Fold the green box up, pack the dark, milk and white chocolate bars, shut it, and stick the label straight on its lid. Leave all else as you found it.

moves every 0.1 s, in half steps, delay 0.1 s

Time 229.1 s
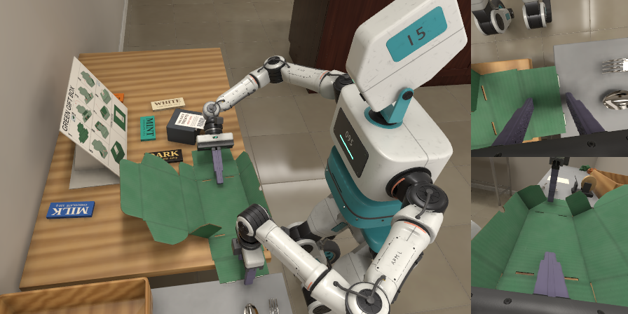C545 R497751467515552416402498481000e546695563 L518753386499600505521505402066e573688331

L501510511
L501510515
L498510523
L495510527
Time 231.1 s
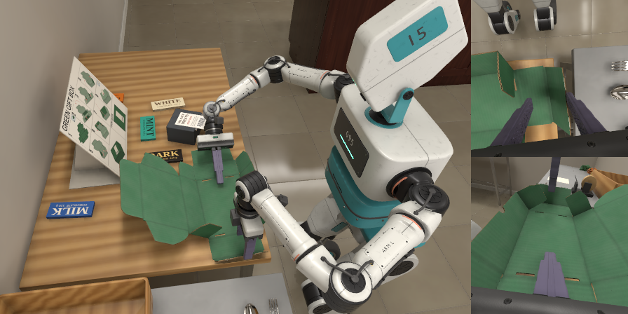C545 R497751467515552416402498481000e546695563 L516738398499600502524502403069e564682340

hold
hold
L497518504
R505544506 L499522494
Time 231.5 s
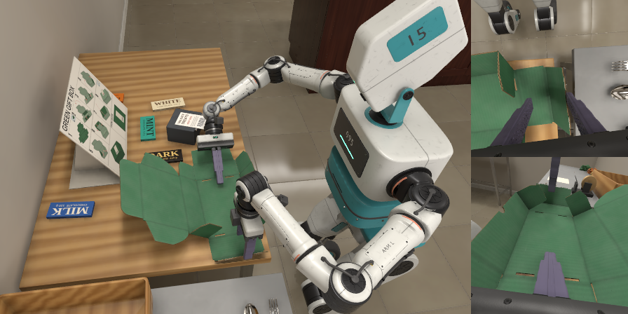C545 R497751467515552416402498481000e546695563 L516738398499600502524502403069e564682340

R505526506 L505516478513502505500
R504504513514498497500 L507510465521502510500
R498480537526496503500 L507516456528502515500
R485456563538496508540 L510524457532502520500e603518433
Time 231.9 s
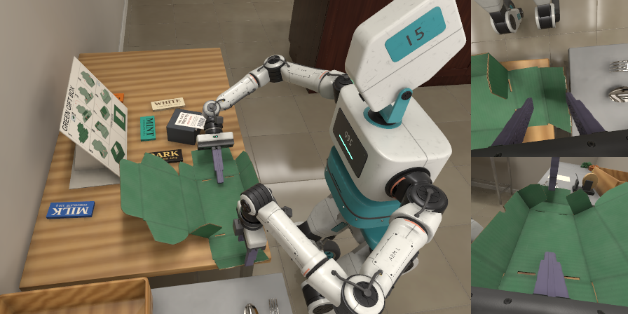C545 R497751468516555418402500480000e546694564 L517741393495599510522511403067e572684332

R472456592548496512540 L509530469527502518500
R460474609555496511540 L506532481520500513500
R441490603549498509540e480454483 L501524493510500506500
R425498582540498509540e466466463
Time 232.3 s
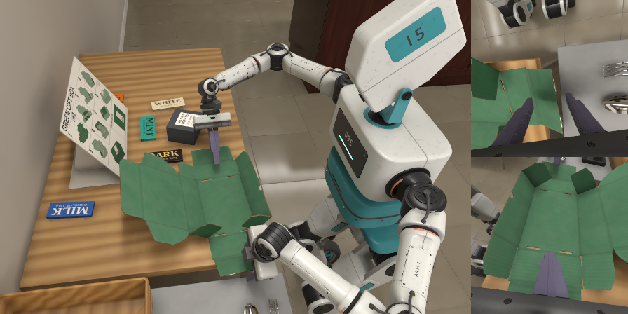C545 R492743487513580441403500477000e546682566 L519747386483594529519532407067e591688321

R408506539523498506540e447484437 L500502500
R397512495507500501540
R405514471497500499540
R422516465493500499540
